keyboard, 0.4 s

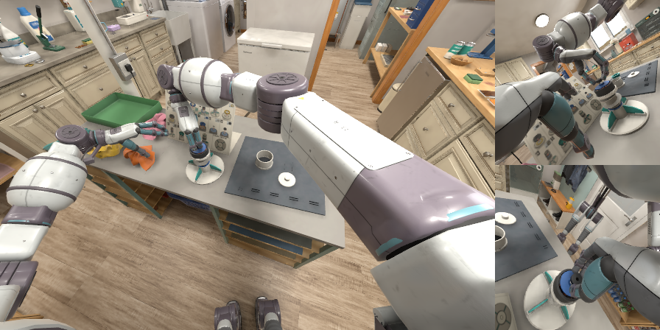R -222 507 518, 0 100 0, 27 0 -96, 27, tips 22 34 153, 33 81 154, 9 81 155. L -413 526 527, 52 80 28, -70 60 -39, 119, tips 21 14 152, 30 -130 154, 6 -130 154. Base. Head -6 52. Camera 701, 0 79 61, 100 0 0

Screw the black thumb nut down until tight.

R> f2 s1 e30 x4 thumb 0 6 -1 index 0 -1 0 middle 0 -4 -1
